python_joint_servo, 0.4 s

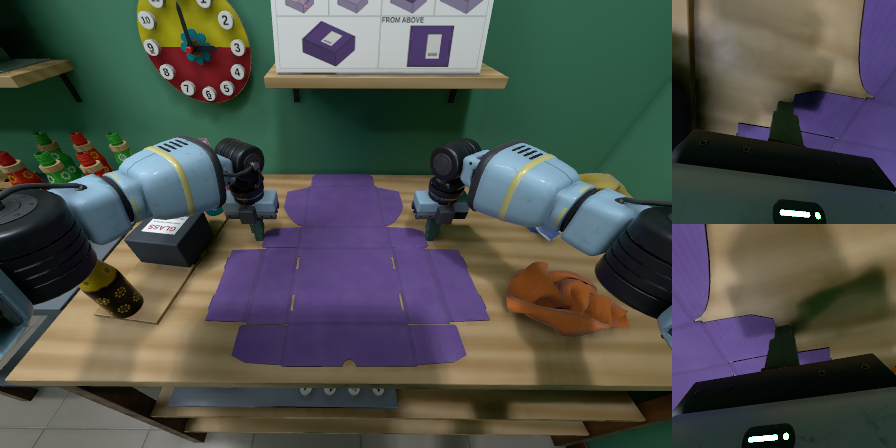R joints 113 24 -89 53 85 -84 30, 669 -233 792, 0 -1 -100, 0 -100 1, 0. L joints 117 18 -97 51 -88 81 -146, 667 190 792, -1 1 -100, 1 -100 -1, 0. Torso joints 345. Base. Head 0 43. Camera 217 0 1251, 73 0 -68, 0 -100 0
right.servo_j([1.980, 0.412, -1.548, 0.934, 1.476, -1.471, 0.524])
right.gripper.move(0.000)
left.servo_j([2.043, 0.319, -1.699, 0.897, -1.539, 1.420, -2.549])
left.gripper.move(0.000)
torso.move(0.345)
base.move(0.000, 0.000, 0.000)
head.move(0.001, 0.752)

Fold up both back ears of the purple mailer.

right.servo_j([2.001, 0.413, -1.534, 0.952, 1.485, -1.498, 0.536])
left.servo_j([2.067, 0.316, -1.689, 0.911, -1.528, 1.443, -2.537])
head.move(-0.002, 0.751)
